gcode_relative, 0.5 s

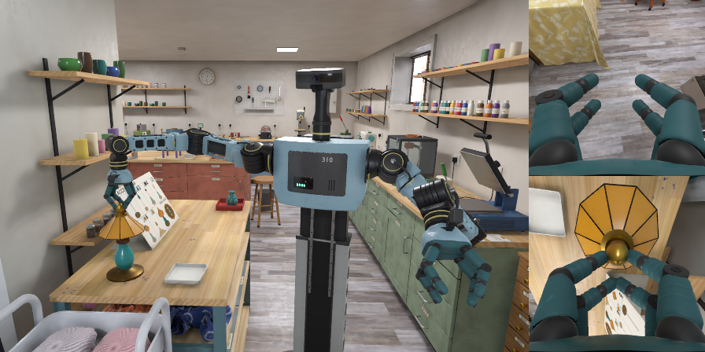R 260 -688 1067, 0 0 -100, 39 -92 0, 18, tips 18 -16 130, 19 18 130, -19 4 127, -19 -6 127. L 597 348 1111, 80 14 -58, 17 -98 0, 41, tips 18 29 131, 19 -29 131, -19 -29 131, -19 29 131. Base. Camera 1234 208 1441, -92 -32 -21, -33 94 1

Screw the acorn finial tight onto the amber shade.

T1 G91 G1 X-0.3 Y-0.2 Z-0.1 A0.0 B0.0 C0.0 S22.0
T1 M100 (thumb) -0.6 -29.4 13.1
T1 M100 (index) 0.0 40.1 21.9
T1 M100 (middle) 0.0 26.9 17.0
T1 M100 (ring) 0.0 -27.1 17.0
